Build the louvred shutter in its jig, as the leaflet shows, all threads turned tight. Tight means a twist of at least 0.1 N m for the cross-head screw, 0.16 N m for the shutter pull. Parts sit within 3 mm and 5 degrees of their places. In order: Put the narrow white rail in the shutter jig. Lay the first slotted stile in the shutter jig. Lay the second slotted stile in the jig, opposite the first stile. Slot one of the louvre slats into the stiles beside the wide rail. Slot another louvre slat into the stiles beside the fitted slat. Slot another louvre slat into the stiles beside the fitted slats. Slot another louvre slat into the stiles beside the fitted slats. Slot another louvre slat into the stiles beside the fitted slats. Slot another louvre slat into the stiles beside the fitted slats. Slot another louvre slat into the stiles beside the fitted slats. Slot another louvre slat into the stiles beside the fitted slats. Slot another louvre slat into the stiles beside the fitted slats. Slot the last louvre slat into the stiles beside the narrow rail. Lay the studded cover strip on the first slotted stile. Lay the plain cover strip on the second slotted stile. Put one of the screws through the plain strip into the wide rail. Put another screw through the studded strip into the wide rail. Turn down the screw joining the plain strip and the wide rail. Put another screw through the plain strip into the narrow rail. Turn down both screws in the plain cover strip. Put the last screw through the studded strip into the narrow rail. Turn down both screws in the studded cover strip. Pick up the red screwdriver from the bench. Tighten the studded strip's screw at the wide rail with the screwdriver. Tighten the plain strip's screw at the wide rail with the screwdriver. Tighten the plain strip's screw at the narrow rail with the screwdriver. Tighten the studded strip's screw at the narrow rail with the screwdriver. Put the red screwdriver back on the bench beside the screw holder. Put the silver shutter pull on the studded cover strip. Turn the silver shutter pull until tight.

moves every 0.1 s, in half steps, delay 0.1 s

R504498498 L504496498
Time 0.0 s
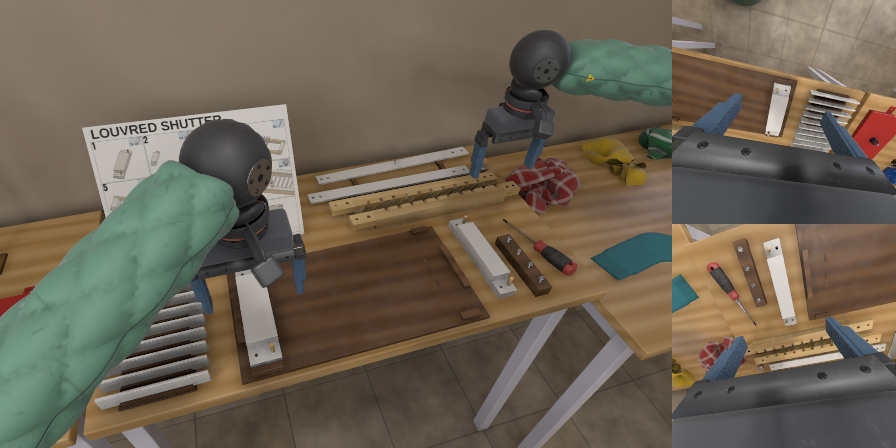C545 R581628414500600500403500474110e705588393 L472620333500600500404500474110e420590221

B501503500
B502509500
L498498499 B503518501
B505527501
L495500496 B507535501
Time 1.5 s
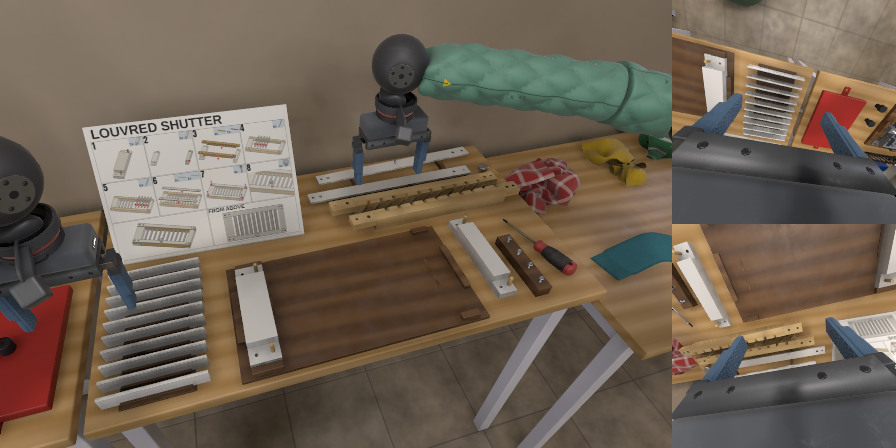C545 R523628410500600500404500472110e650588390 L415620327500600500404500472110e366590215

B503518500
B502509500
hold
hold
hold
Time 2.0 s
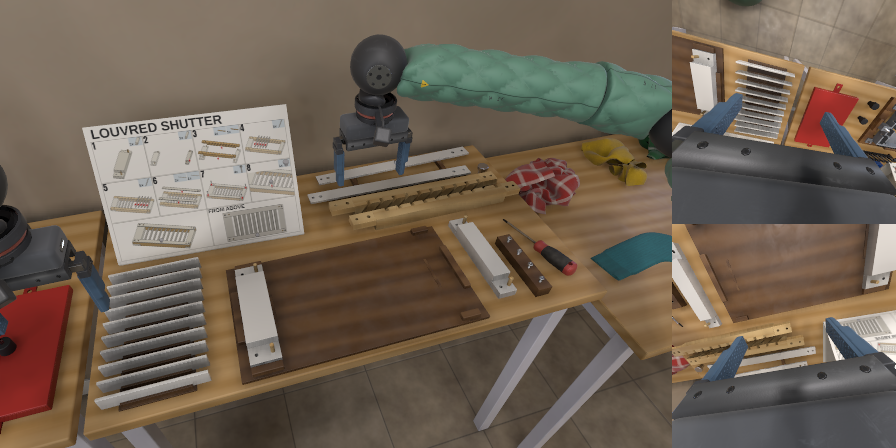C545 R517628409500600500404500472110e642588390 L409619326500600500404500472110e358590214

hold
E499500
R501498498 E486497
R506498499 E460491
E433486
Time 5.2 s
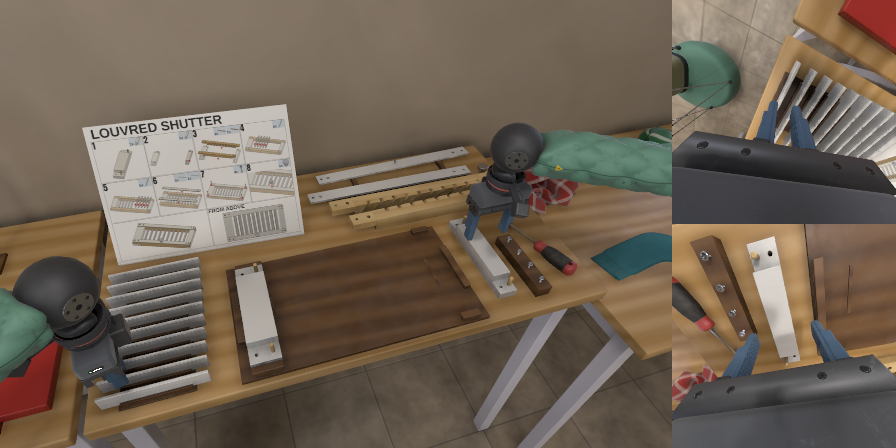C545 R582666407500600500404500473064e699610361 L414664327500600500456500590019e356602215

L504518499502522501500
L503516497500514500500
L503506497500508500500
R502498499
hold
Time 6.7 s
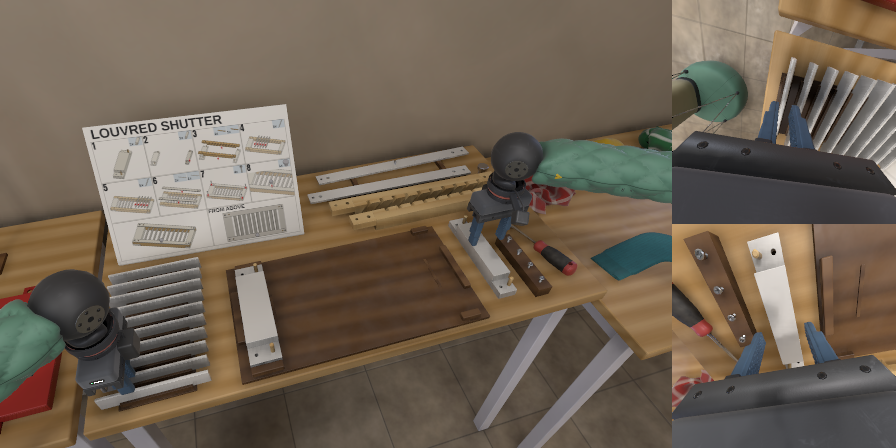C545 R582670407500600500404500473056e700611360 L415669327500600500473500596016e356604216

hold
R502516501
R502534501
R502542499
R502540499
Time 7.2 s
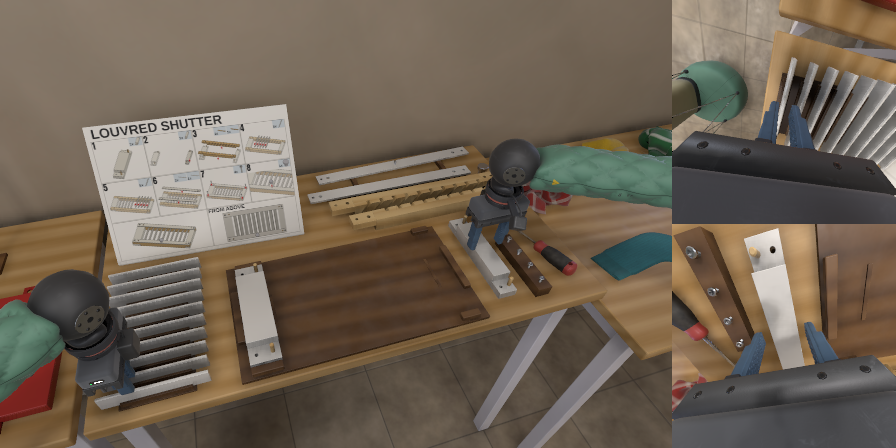C545 R582675407500600500404500473056e700612360 L415669327500600500473500596016e356604216

R501532498 L501496498
R501522498
R502510499
hold
hold
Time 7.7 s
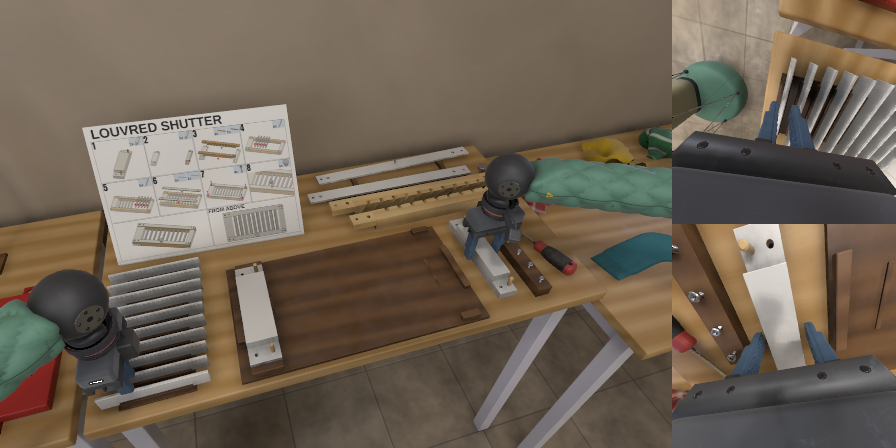C545 R583682408500600500404500473056e700615360 L415669327500600500473500596016e356604216

R501498498
R501498498500500500460
R501498498500500500460
R502498499500500500460
R502498499500500500460
R502498499500500500490
R501498498500500500490
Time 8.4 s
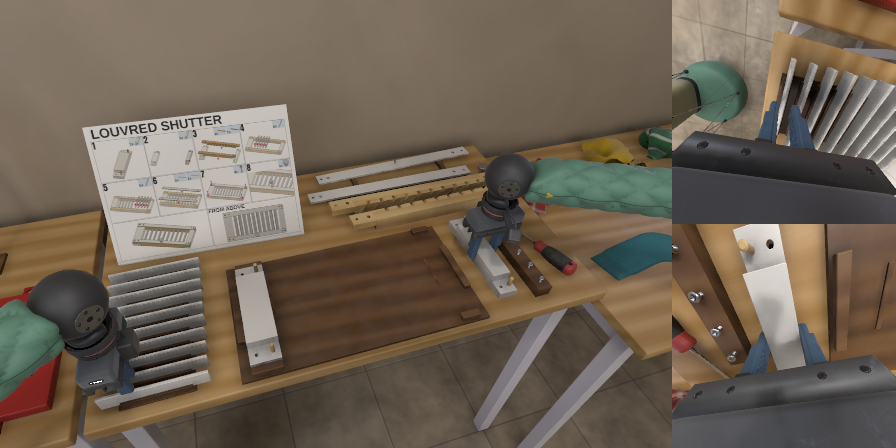C545 R582682407500600500404500473039e700615361 L415669327500600500473500596016e356604216

R501494498500500500490e491494508
R501474498
R500452500500502500500
R499438498500510500500
R497436495500522500500
R492452493500540500500
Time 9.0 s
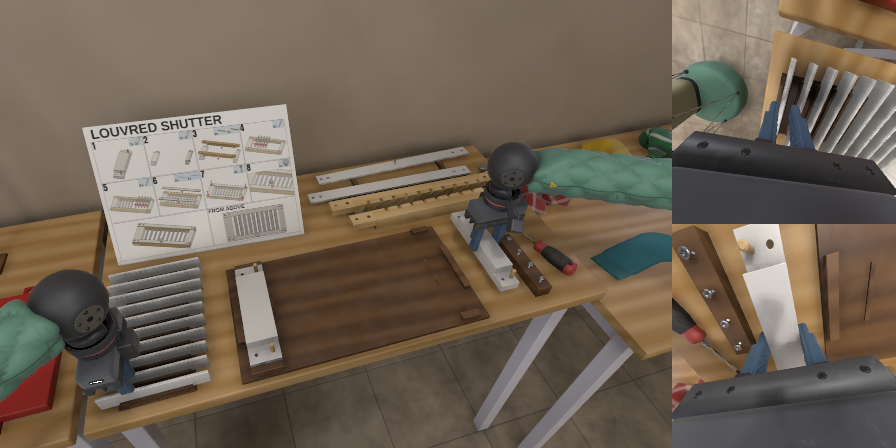C545 R582674407500600500403500476039e699612361 L415669327500600500473500596016e356604216

R488474492500556500500e483488514
R484492491500562500500
R484494491500562500500
R486496492500564500500
R486498492500564500500
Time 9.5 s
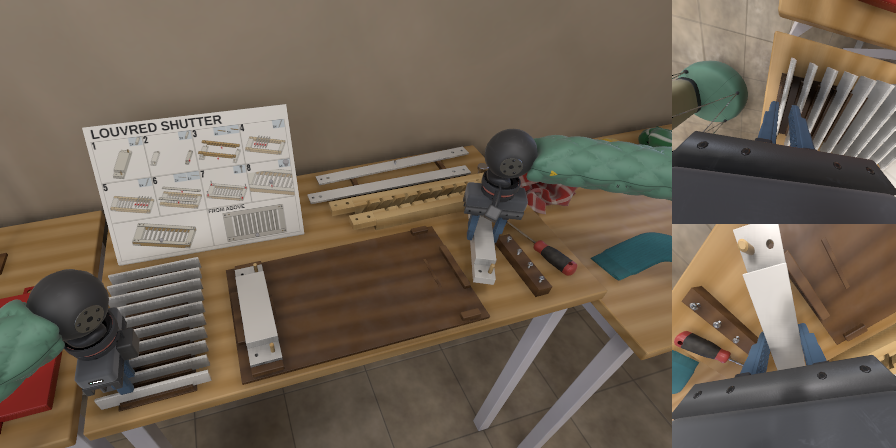C545 R578667406500600500404500529039e697610363 L415669327500600500473500596016e356605216

R484500489500566500500e485498514
R484500489500564500500
R486498492502564501500
R486500492502564501500
R486496492500564500500
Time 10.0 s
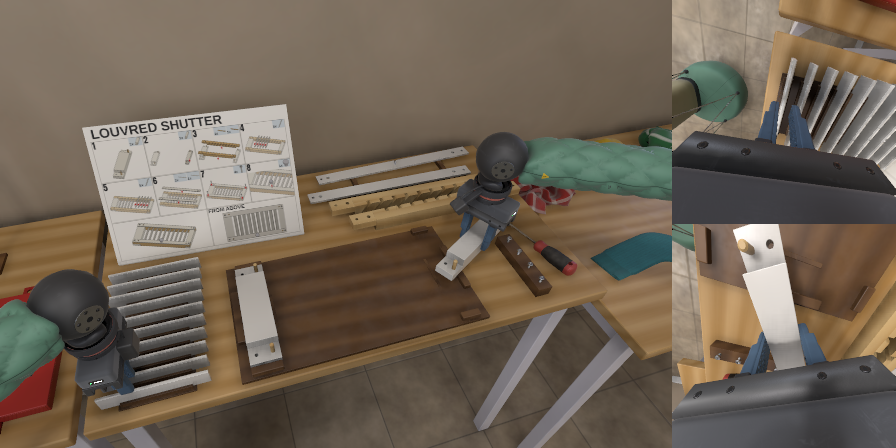C545 R574668404500600500433500574039e694609365 L415669327500600500473500596016e356604216

R486498490500562500500e483498514
R486498490500564500500e479496515
R484498491500566500500e478498517 Le499496510
R484498491500564500500e481500515
R486496492502564501500
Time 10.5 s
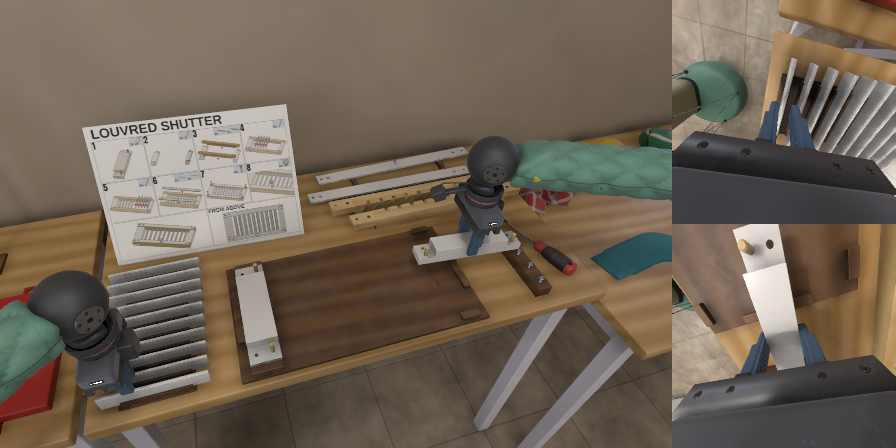C545 R569669402500600500487500599039e691609368 L415670327500600500473500596016e356605215

R486502490500564500500
R486498492500562500500
R486498492500564500500
R486498490500564500500
R486498490502564501500e484498512
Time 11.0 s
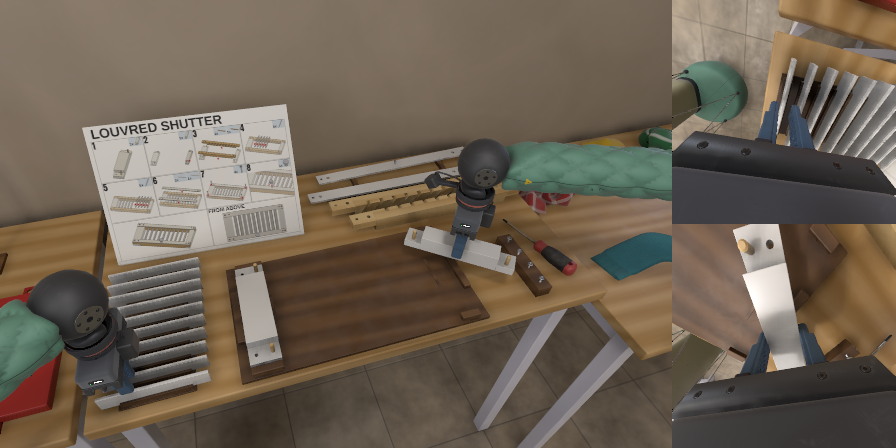C545 R565669400500600500544500590039e688609370 L415669327500600500473500596016e356604216

R486498492502562501500e482496513
R486498492500562500500e479500515
R488500492500558500500e482504513
R490504493500552500500e486504511
R492506493500542500500
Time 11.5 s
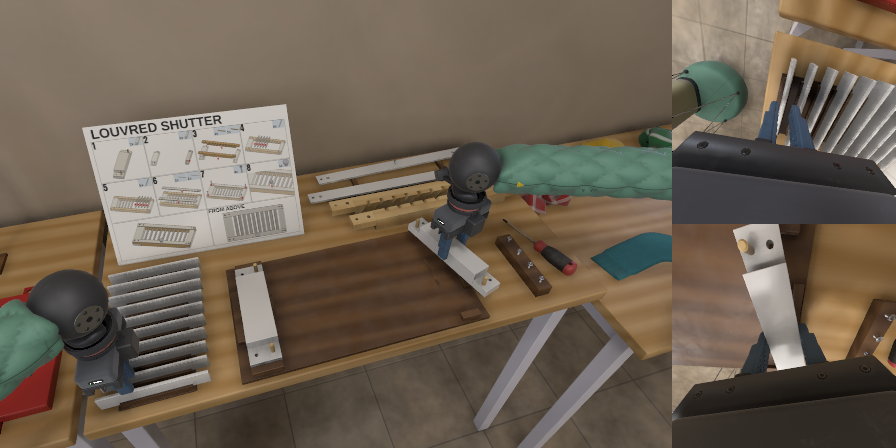C545 R561669398500600500586500551039e684609373 L415669327500600500473500596016e356604216

R493512494500530500500
R497518495500518500500
R501522496499510502500
R501520498
R502512499
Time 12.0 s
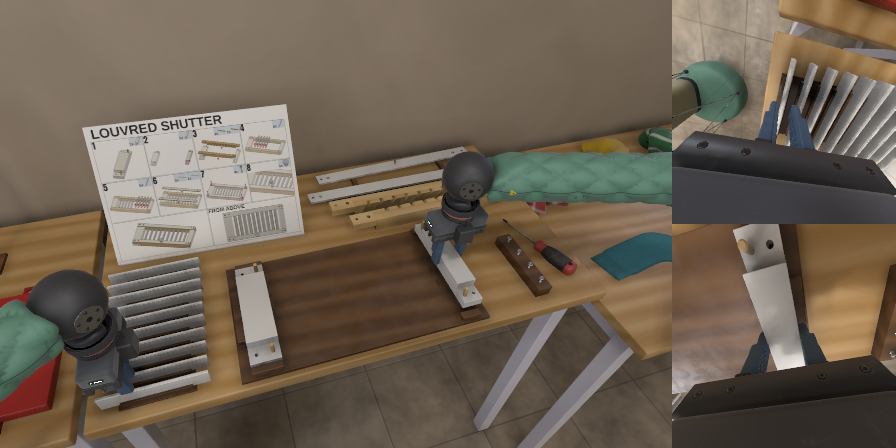C545 R559674397500600500596500527039e683611374 L415669327500600500473500596016e356604216

hold
hold
hold
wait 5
R499500502504500501500
R499502504506500502500
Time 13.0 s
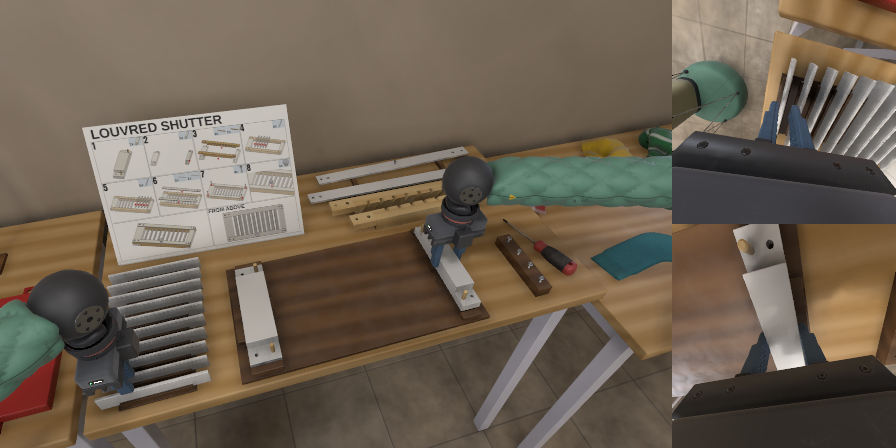C545 R559676397500600500596500527039e683612374 L415669327500600500473500596016e356604216

R500504500506500502500
R504504495504500501500
R504502493
R504500495
R506504495496500499500
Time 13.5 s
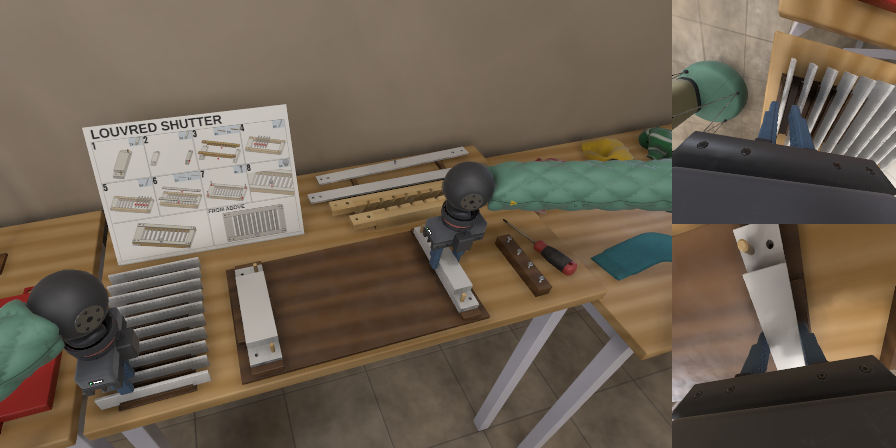C545 R559677397499600504596500527039e683612373 L415669327500600500473500596016e356604216

R506506495494500498500
R505508497494500498500
R505508497
R503506497
R501502498
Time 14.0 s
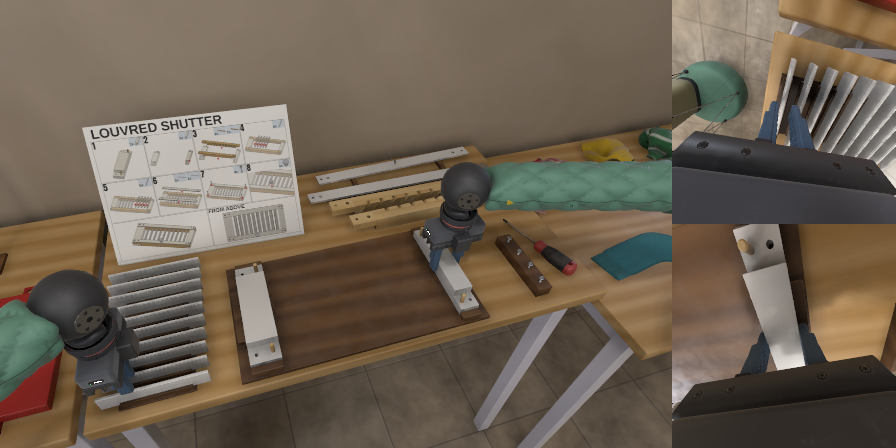C545 R559679397500600500596500527039e683613374 L415669327500600500473500596016e356605215

hold
hold
hold
R502498499500500500514
hold
hold
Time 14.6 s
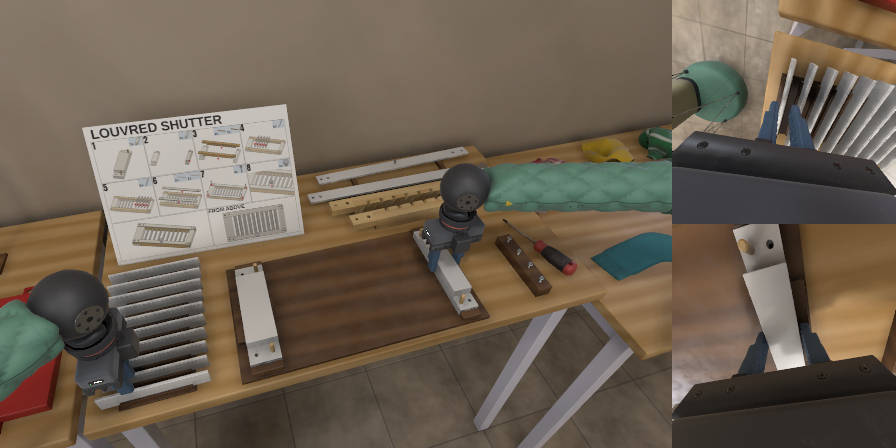C545 R559680397500600500596500527053e682614374 L415669327500600500473500596016e356604216

R502498499
R502486499
R502464499
R503444505500494500500e493474504
R506432516500482500500e495468503
R507442533500470500500
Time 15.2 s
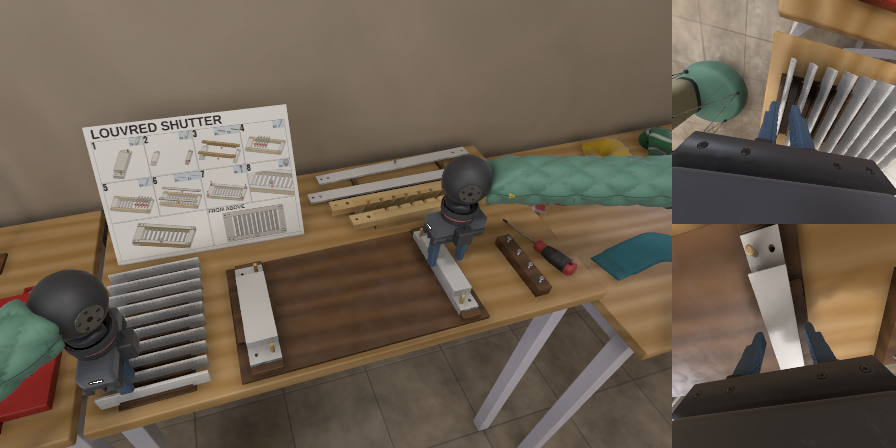C545 R559673398500600500596500529053e683611374 L415669327500600500473500596016e356604216

R511466549500456500500
R512486558500446500500
R514496560499444502500
R512496558499446502500
R512494558500444500500e485498510
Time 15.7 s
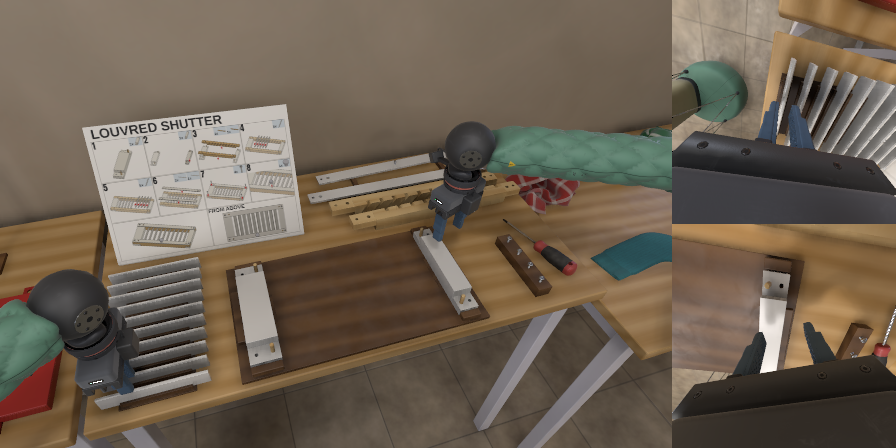C545 R561665410500600500577500564053e682608374 L415669327500600500473500596016e356604216

R512494558502444501500
R512494560502444501500
R514496558500446500500
R512496558500446500500
R512496560502444501500
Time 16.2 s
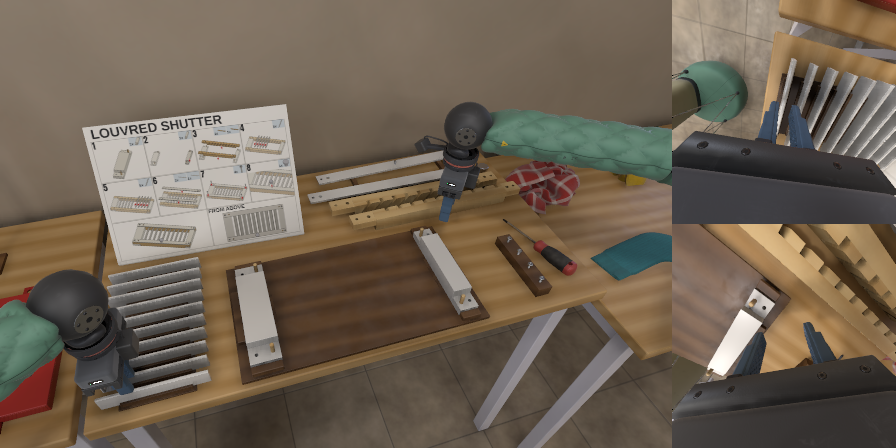C545 R564665426500600499535501593053e680608376 L415669327500600500473500596016e356604215

R512496558502446501500
R513496554500448500500e477500514
R511496549500454500500e475498514 Le499494512
R509502542502460501496e478500512
R508516529502470501500
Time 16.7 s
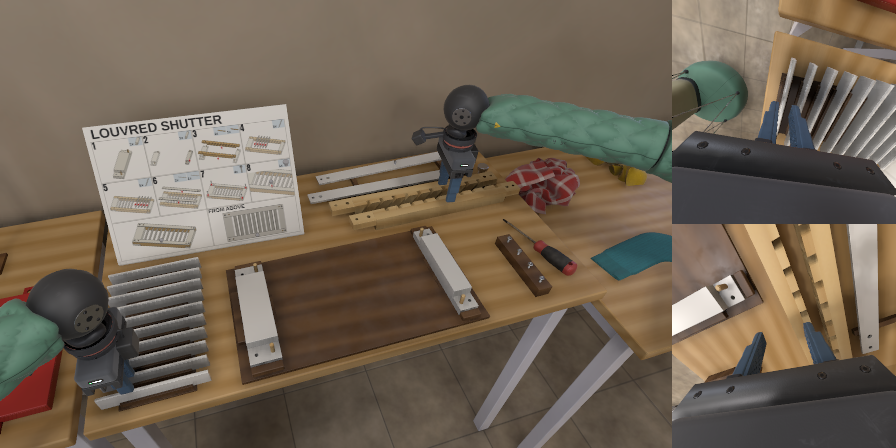C545 R566664442500600499487501599053e676608378 L415669327500600500473500596016e356604215

R506520521502480501494
R504524509500490500500
R504520501
R502508499
hold
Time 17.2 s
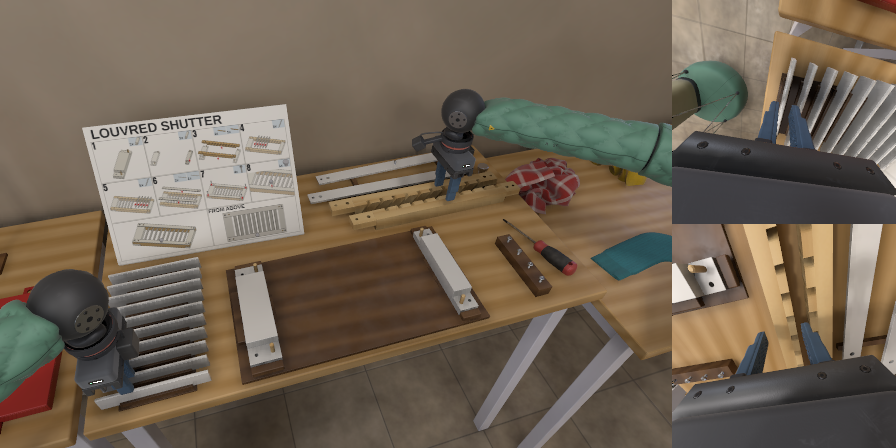C545 R567670447500600500471500596047e674610379 L415669327500600500473500596016e356605215

hold
hold
hold
R502516499e490504505 Le499482516
R504534499
R504544499
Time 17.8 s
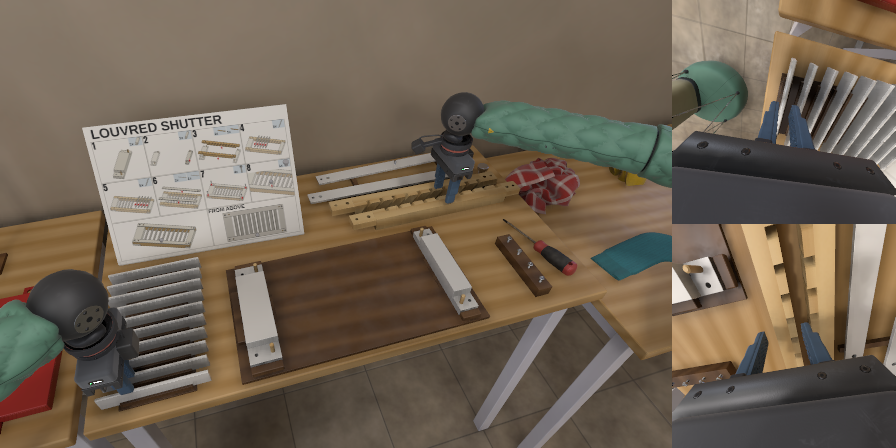C545 R567672447500600500471500596047e674610379 L415669327500600500473500596016e356605215

R502544499
R501532498
R502520499
R502508499
hold
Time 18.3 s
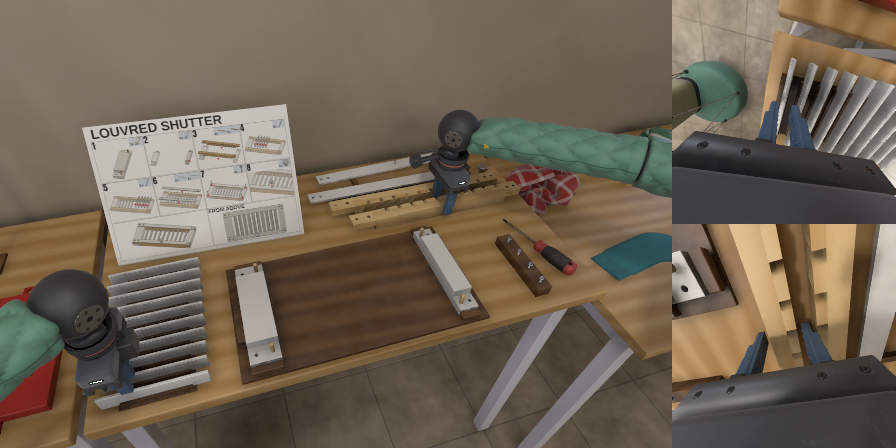C545 R567682447500600500471500596047e674614379 L415669327500600500473500596016e356604215

R502498499
hold
R502498499502500501460
R502498499502500501460
R502498499500500500460
R502498499500500500460
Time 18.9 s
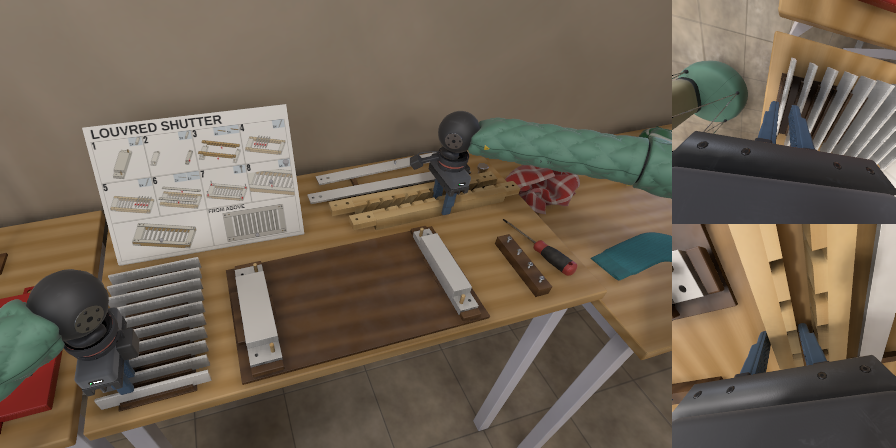C545 R567682447500600500471500596033e674614379 L415669327500600500473500596016e356604215

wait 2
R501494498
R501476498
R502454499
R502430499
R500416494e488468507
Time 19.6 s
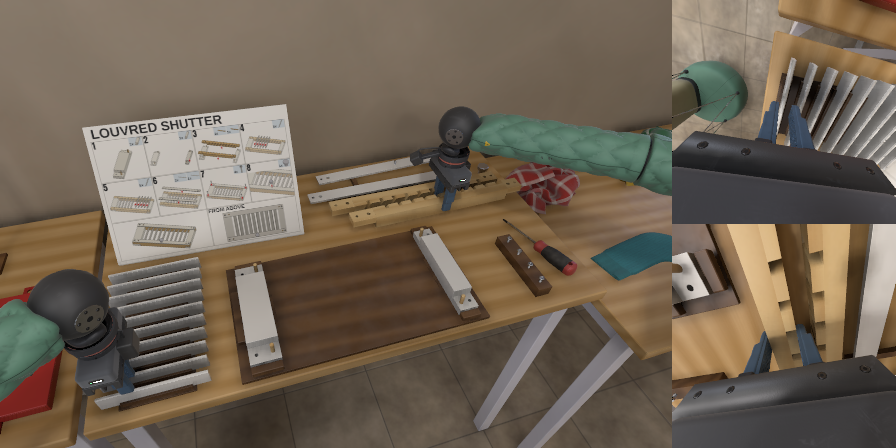C545 R567678447500600500471500596033e674613379 L415669327500600500473500596016e356604215

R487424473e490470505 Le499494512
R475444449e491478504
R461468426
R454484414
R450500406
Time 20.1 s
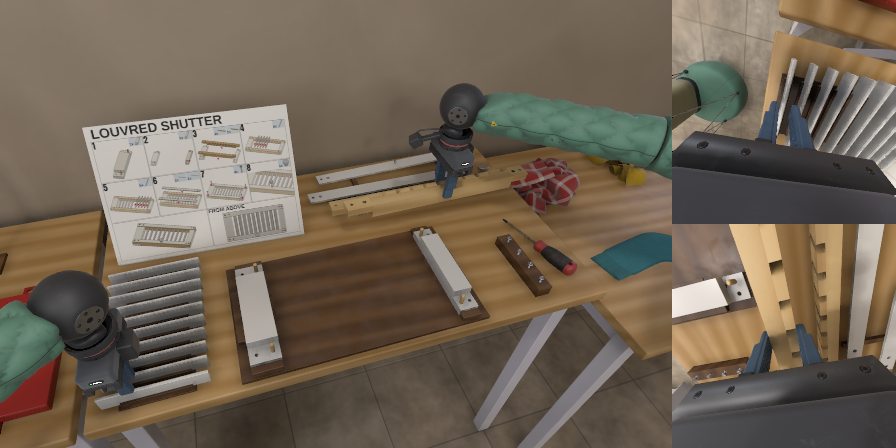C545 R562662438500600501471499596030e675606379 L415669327500600500473500596016e356605215

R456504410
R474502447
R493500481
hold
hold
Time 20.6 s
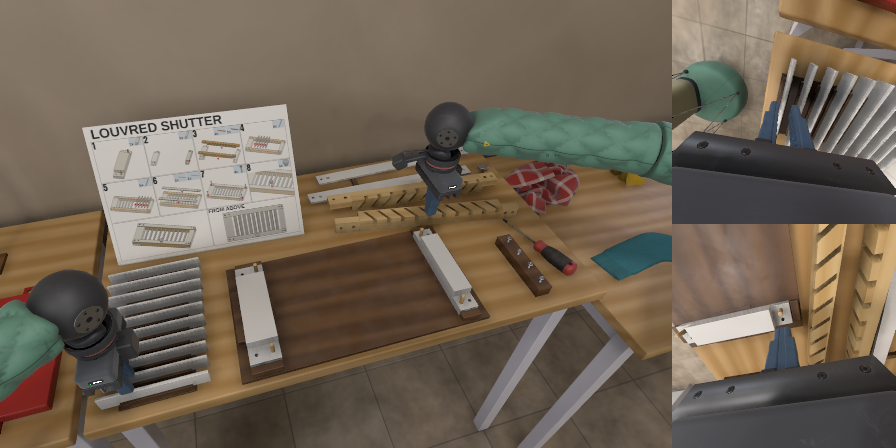C545 R553662421500600501471499596000e673606380 L415669327500600500473500596016e356605216

R513498512500504500500
R525500528500508500500
R538504547500510500500
R547506560500514500500
R552506565500516500500
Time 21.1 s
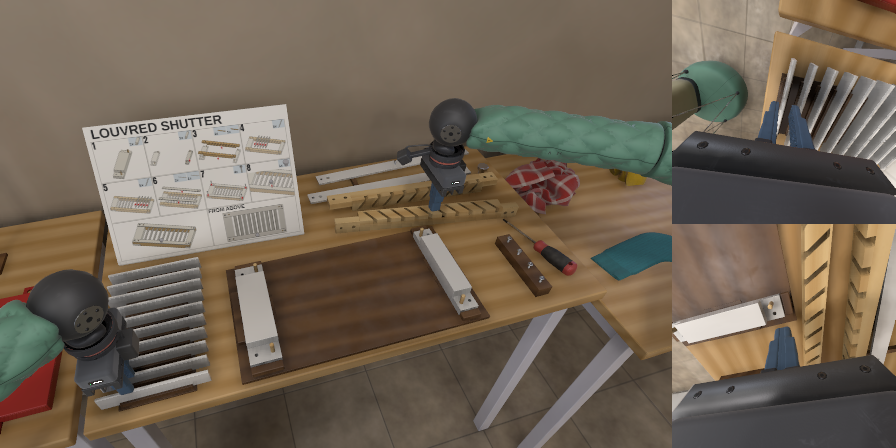C545 R557663427500600500476500597000e674607379 L415669327500600500473500596016e356605215

R546508557500514500532
R537518544500510500500
R523528528500506500540
R513530514502504501540
R505522504502502501521e493506504
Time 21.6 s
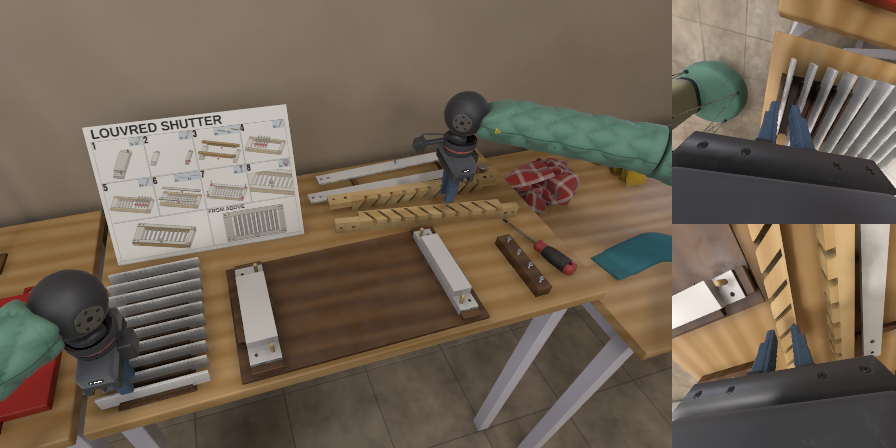C545 R567668440500600499487501599031e677610377 L415669327500600500473500596016e356605215

R502510499 Le499494512
Re490506507
Le499488516
Re493506504
hold
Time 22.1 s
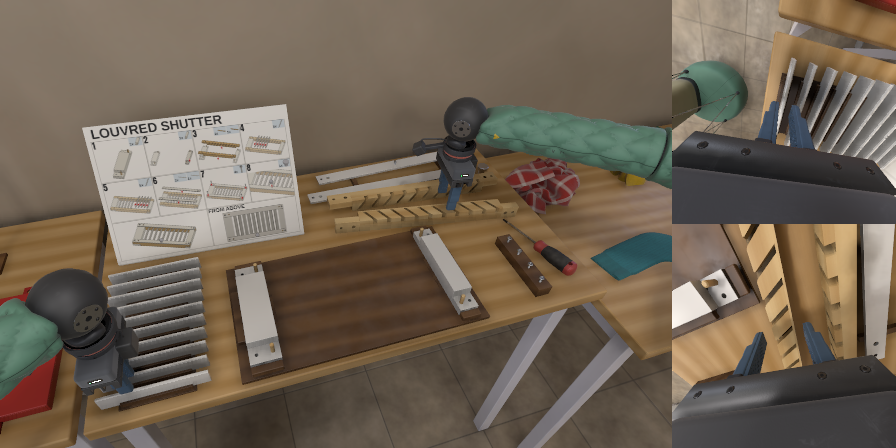C545 R567671441500600500487500599052e677611377 L415669327500600500473500596016e356604216

hold
hold
hold
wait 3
R504498499
hold
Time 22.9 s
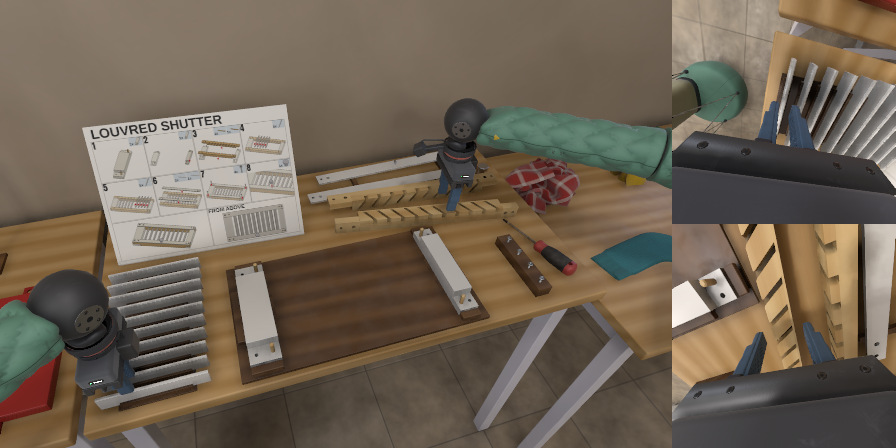C545 R567671441500600500487500599052e677610377 L415669327500600500473500596016e356606215

hold
hold
R503516497e492504506 Le499484516
R506534495e492512506
R505540497e492518506
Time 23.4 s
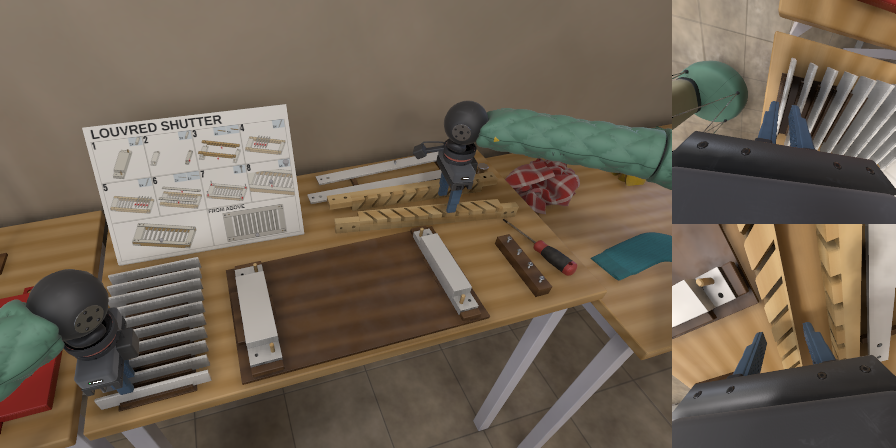C545 R568673441500600500487500599052e677610377 L415669327500600500473500596016e356605215

R505538497e491522508
R502526499e492516506
R502520499e490512507
hold
R502500499
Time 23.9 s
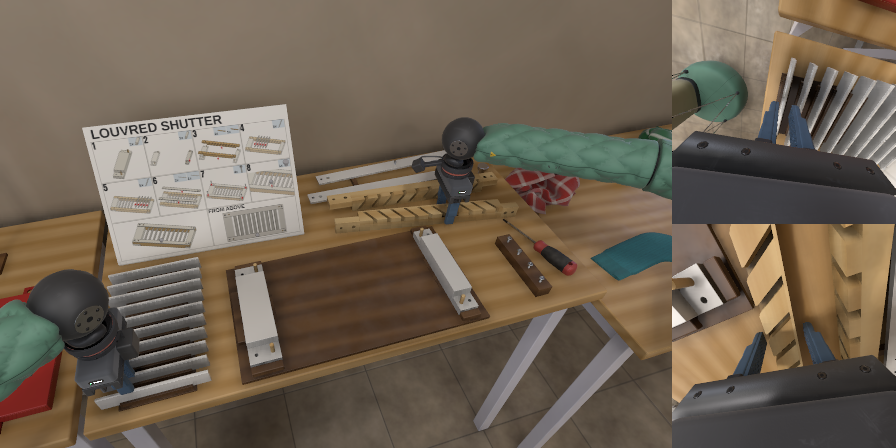C545 R568682441500600500487500599052e677613377 L415669327500600500473500596016e356605215

hold
hold
R502498499499500502460
R502498499499500502460
R502496499500500500460
R502496499500500500460
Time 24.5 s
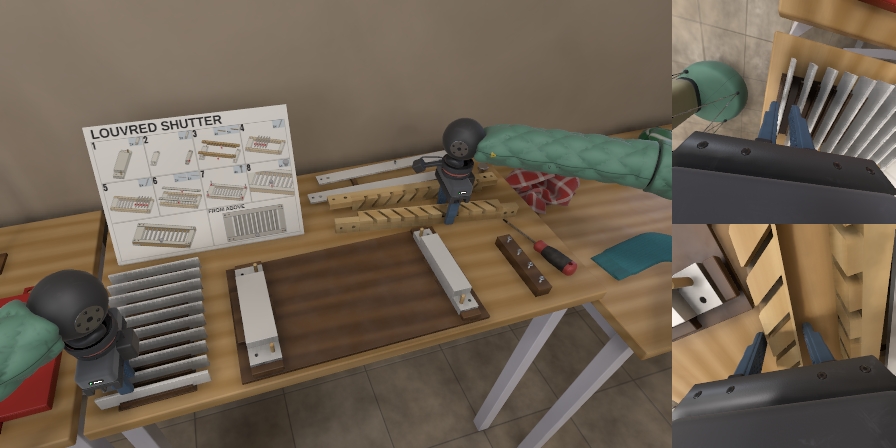C545 R568682441500600500487500599040e678613377 L415669327500600500473500596016e356605215

hold
hold
R501484498 L502484499
R501464498 L502464499
R501444498 L515446505502500501500
R503430497 L537434515504500501500e500464544
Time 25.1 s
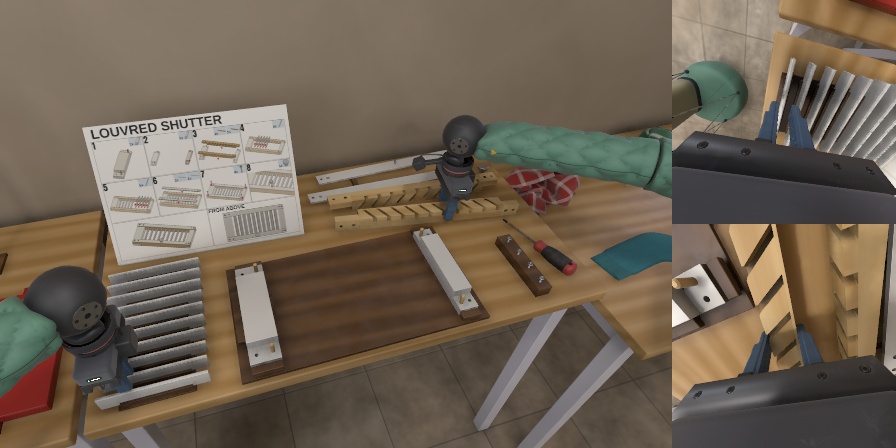C545 R568679441500600500487500599035e678612377 L415666327500600500473500596016e356604215

R500426494498500501500 L561438528508500502500e503446568
R491428487494498500500 L581454543512500503500
R475442472488498499500 L592468548512500503500
R455454455482496497500 L598472550512500503500
R444470444478494498500e445488530 L593474546512500503500e518440608
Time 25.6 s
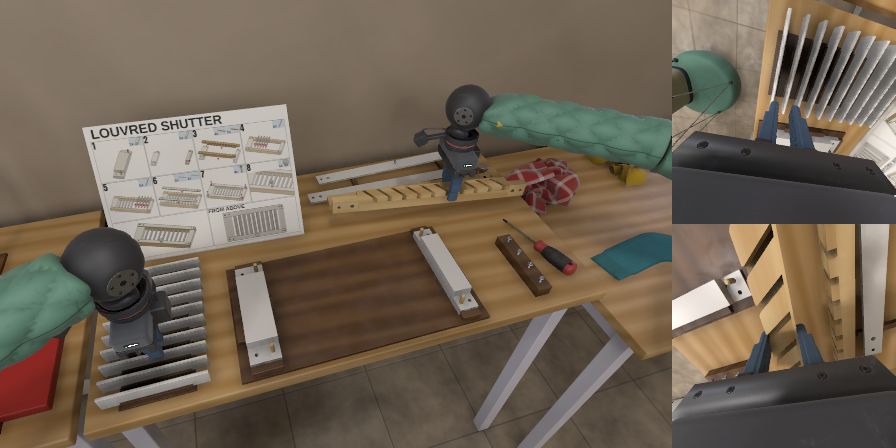C545 R566662437500600495487505599035e676606378 L432653336498600507473492596016e357592231

R438476436474494497500 L595472547513500504500e524438609
R438480434474496497500 L597472547514500502500e531440609
R440484434474496497500 L595476545514500502500e537448609
R438482434474494497500 L597476547517500505505e541450610
R438480434474494497500 L598476550521500506500e548452612
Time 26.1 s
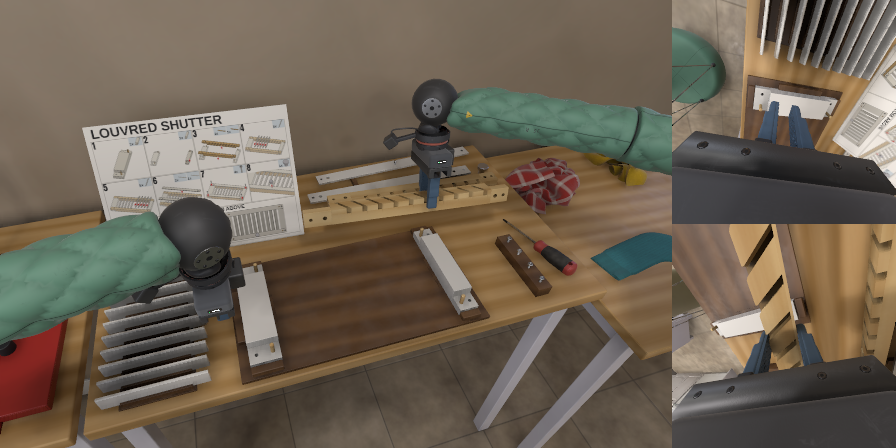C545 R549657422505596473483527595035e663604385 L456647349494598519473481594016e364577258

R438480434472494496500 L596480551526500505509e554456608
R439480436473494494500 L594482548527500506500e557460604
R439482436474494495500 L594484548529500507507e565466606
R439480436476494495500 L597486551533502510500e575468614
R449482446478496496500 L594488550535502510507e579474608
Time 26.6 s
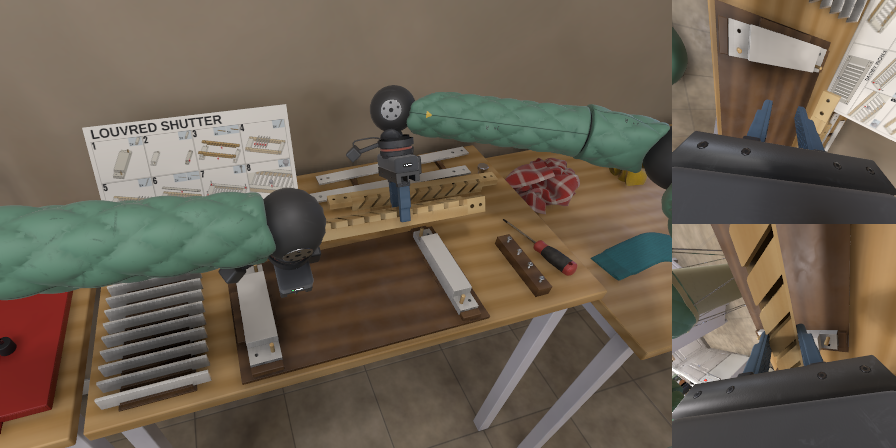C545 R532652405512586451479550584035e646604391 L482643363488591540475458587033e379563286

R455482454480496496500 L594488548535500508500e586478606
R465486463484498497500 L591488545533500508506
R475490472490498497500e462498508 L580488540529500508500
R486492483494500498500e474490505 L564488531525500507503
Re482496503 L551490525520500504500
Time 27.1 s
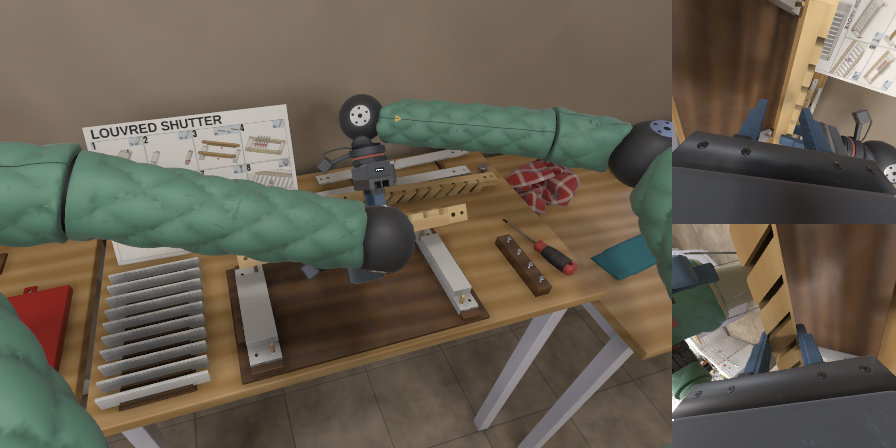C545 R521650394517577439479563574035e634605394 L505641376481574565480433571046e402556312

L539492518514500502500
L528494512512500503500
L515496506
hold
L501496498
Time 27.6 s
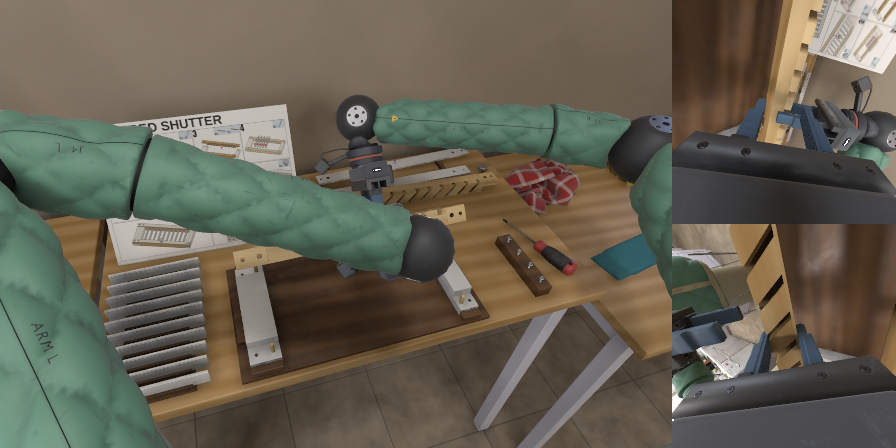C545 R521649393517577438479564574035e633603394 L515639381479565573482424562049e413554321

R499496496
hold
hold
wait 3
R499496498
R495496496 L497498497
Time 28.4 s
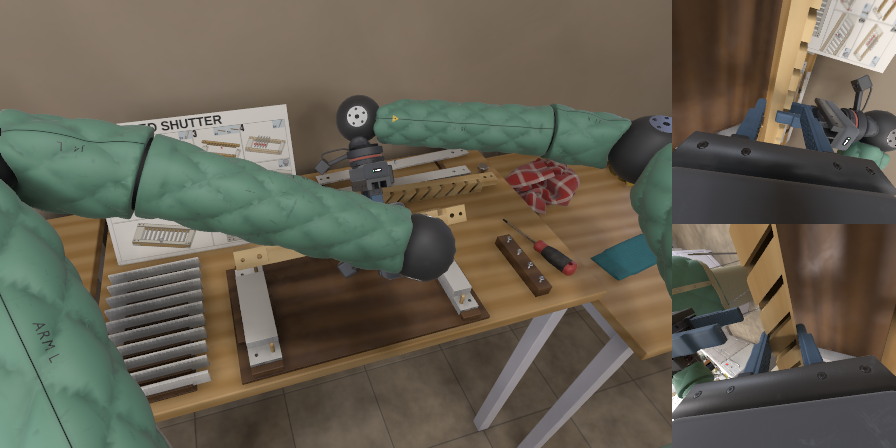C545 R521649393517577438480564574035e633603394 L515639381479565573482424562049e413554322

hold
hold
hold
L496508507502502501500
L492518519
